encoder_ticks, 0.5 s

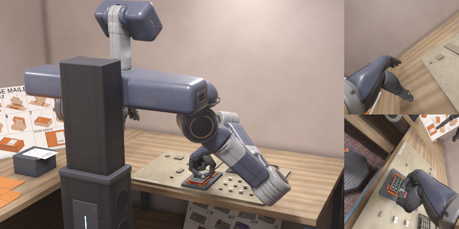R joints 52 47 -79 111 66 -86 -38, 385 -99 34, 7 -13 -99, 8 99 -13, 2, tips 18 34 106, 18 58 108, 6 43 70, -10 41 62, -21 39 56. L joints 7 25 8 128 9 -101 -9, 467 251 161, 26 0 -97, -97 0 -26, 96, tips 15 12 123, 21 -106 124, 4 -106 125, -13 -107 122, -28 -104 102. Torso joints 519. Base. Camera -1191 -782 760, 86 44 -28, 45 -89 -2
2644,2579,1147,3311,2794,1071,1610,2,18,34,106,18,58,108,6,43,70,-10,41,62,-21,39,56,2130,2329,2134,3501,2152,894,1942,96,15,12,123,21,-106,124,4,-106,125,-13,-107,122,-28,-104,102,519,0,0,2048

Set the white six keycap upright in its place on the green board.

2643,2571,1137,3313,2780,1074,1619,0,18,35,106,18,57,108,6,43,70,-10,41,62,-21,39,56,2130,2329,2134,3501,2152,895,1942,96,15,12,123,21,-106,124,4,-106,125,-13,-107,122,-28,-104,102,519,0,0,2048
